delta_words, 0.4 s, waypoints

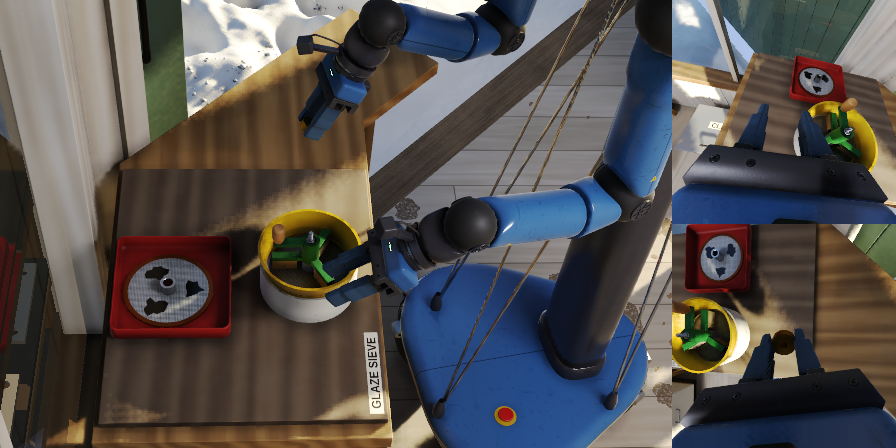R 36 1323 1321, -46 87 -16, -24 5 97, 31. L 76 1316 986, -82 57 -7, -9 0 100, 43. Camera 1507, 4 77 64, 100 -6 0

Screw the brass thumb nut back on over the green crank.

R right 3 up 12 near 93 tipaway 6 ccw 10 tipright 10 close 31 L right 2 up 12 near 77 ccw 8 tipleft 1
